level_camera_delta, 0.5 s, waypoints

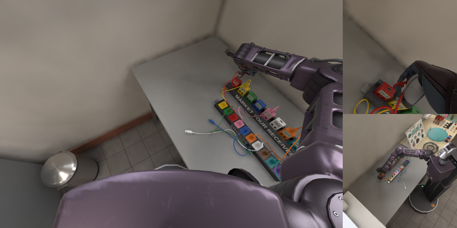R 348 512 473, 4 100 2, 87 -5 49, 0, tips 14 28 91, 16 43 93, 5 37 53, -8 36 47, -18 35 43. Base. Head 0 63. Camera 1433, 0 89 45, 100 0 0

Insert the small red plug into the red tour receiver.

R498511502507502500499t504522487i505481483m500500500r500500500l500500500 B500500500 E501500
